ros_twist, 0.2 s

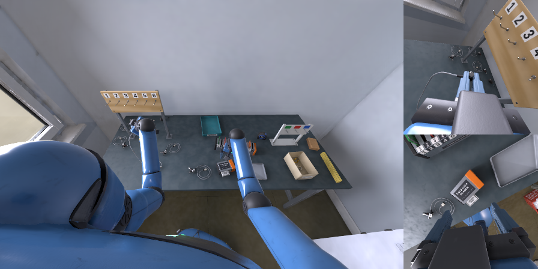R 581 25 182, 0 0 -100, 0 -100 0, 94. L 491 609 347, 28 79 -54, 93 -8 37, 11. Base. Camera 103 28 918, 62 24 -75, 36 -93 0

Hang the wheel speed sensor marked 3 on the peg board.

right_twist: {linear: {x: 0.000, y: 0.000, z: 0.000}, angular: {x: 0.00, y: 0.00, z: 0.00}}
right_gripper: {position: 0.094}
left_twist: {linear: {x: 0.034, y: 0.124, z: 0.052}, angular: {x: 0.03, y: -1.12, z: 0.48}}
left_gripper: {position: 0.000}
cmd_vel: {linear: {x: 0.000, y: 0.000}, angular: {z: 0.00}}
